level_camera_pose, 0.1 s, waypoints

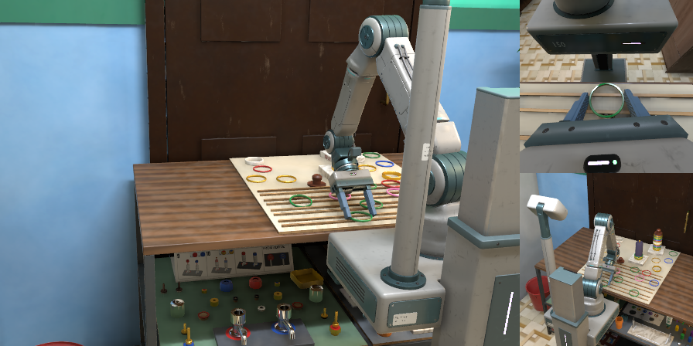R 287 571 1428, 23 71 -67, -94 -1 -33, 65. Base. Camera 599, 1 31 95, 100 -3 0
R572643607523571433406499467065 B500500500

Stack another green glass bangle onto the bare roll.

R572642607524571434406500466057
